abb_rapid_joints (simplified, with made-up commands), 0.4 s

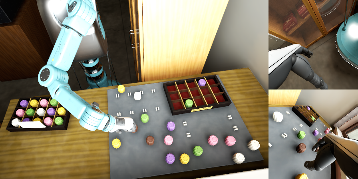R joints -49 32 76 87 89 -69 -52, 94 -677 905, 1 0 -100, 98 -18 1, 27, tips 16 18 124, 15 76 125, 6 43 74. L joints -25 22 -16 54 40 -3 -13, 40 350 493, -34 0 -94, -94 0 34, 96, tips 15 12 123, 21 -106 124, 4 -106 125. Torso joints 340. Base. Camera 78 -991 1642, 13 57 -81, 95 -31 -6
T_ROB_R: MoveAbsJ [-49.4,31.7,75.7,87.2,89.4,-69.1,-52.2], v10, fine, tool0;
T_ROB_R: g_MoveTo 26.9;
T_ROB_R: Set_thumb [15.5,17.7,124.2];
T_ROB_R: Set_index [15.2,75.7,125.3];
T_ROB_R: Set_middle [6.4,43.4,74.2];
T_ROB_L: MoveAbsJ [-24.7,22.3,-16.4,53.6,40.0,-3.2,-12.6], v10, fine, tool0;
T_ROB_L: g_MoveTo 96.0;
T_ROB_L: Set_thumb [15.2,12.0,123.1];
T_ROB_L: Set_index [21.2,-105.7,124.2];
T_ROB_L: Set_middle [4.1,-106.2,125.3];
Set_torso [340.3];
Set_base [0.0,0.0,0.0];

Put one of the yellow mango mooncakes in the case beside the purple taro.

T_ROB_R: MoveAbsJ [-48.2,33.2,79.2,71.8,93.6,-76.7,-71.7], v200, fine, tool0;
T_ROB_R: g_MoveTo 27.2;
T_ROB_R: Set_thumb [15.7,18.2,124.3];
T_ROB_R: Set_index [15.2,75.8,125.3];
T_ROB_R: Set_middle [6.4,43.5,74.3];
Set_base [0.1,-0.2,0.0];
